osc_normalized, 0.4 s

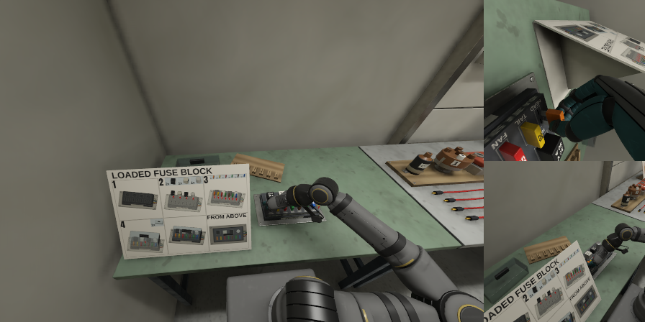R 363 10 74, 54 1 -84, -10 99 -5, 4, tips 13 31 104, 18 48 105, 4 47 106. Base. Camera 23 151 596, 75 -7 -66, -9 -100 0

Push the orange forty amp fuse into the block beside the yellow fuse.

[-0.002, 0.001, -0.036, 0.000, 0.000, 0.000, 1.00, 0.000, 0.000, 0.000, 0.000, 0.000, 0.000, 0.000, 0.000, 0.000, 0.000, 0.000, 0.000]
